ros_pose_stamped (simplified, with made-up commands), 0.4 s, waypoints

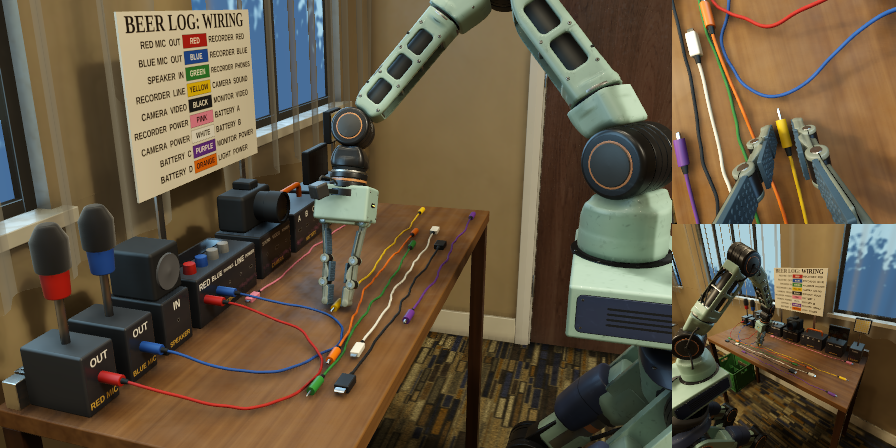R 469 101 25, 0 35 -94, 100 -1 0, 22. Base. Camera 87 1077 480, 35 -89 -30, -93 -35 -3
pose: {position: {x: 0.4687, y: 0.1011, z: 0.0255}, orientation: {x: -0.698, y: -0.693, z: -0.126, w: 0.128}}
gripper: {position: 0.0216}
base: {forward: 0.0000, left: 0.0000, turn_left: 0.000}

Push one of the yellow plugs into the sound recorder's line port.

pose: {position: {x: 0.4686, y: 0.1011, z: 0.0254}, orientation: {x: -0.698, y: -0.693, z: -0.126, w: 0.128}}
gripper: {position: 0.0000}
